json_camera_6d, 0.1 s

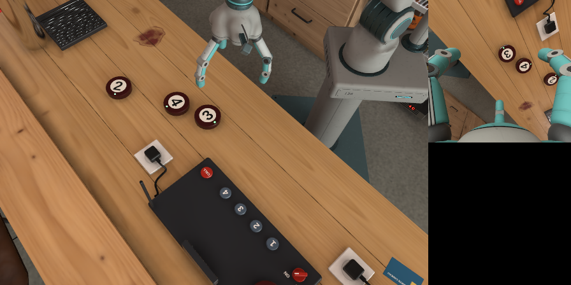R 38 -195 883, -8 58 81, -93 -33 14, 162, tips 0 -92 179, 78 45 179, -78 45 179. Camera 926, 0 -48 -88
{"arm": {"position": [0.038, -0.195, 0.883], "rotation": [-0.349, 0.749, -0.563, -0.934, -0.329, 0.141], "gripper": 0.162, "thumb": [0.000, -0.092, 0.179], "index": [0.078, 0.045, 0.179], "middle": [-0.078, 0.045, 0.179]}}

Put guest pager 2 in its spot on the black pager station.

{"arm": {"position": [-0.005, -0.198, 0.906], "rotation": [-0.356, 0.694, -0.626, -0.918, -0.387, 0.093], "gripper": 0.145, "thumb": [0.000, -0.086, 0.179], "index": [0.068, 0.039, 0.179], "middle": [-0.068, 0.039, 0.179]}}
